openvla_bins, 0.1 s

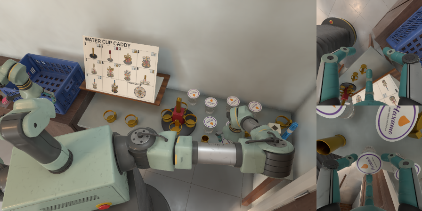R 343 180 1046, 7 58 81, 90 32 -30, 64, tips 0 -40 147, 35 20 147, -35 20 147. L -560 0 1052, 7 58 81, -82 -43 38, 73, tips 0 45 147, 38 -22 146, -39 -22 147. Base. Camera 1859, -7 -57 -82

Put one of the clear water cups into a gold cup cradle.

128 128 128 128 128 128 48 128 141 123 115 120 122 142 119 122 128 128 128 128 128 128 132 128 128 128 128 128 128 128 128 128 128 128 128
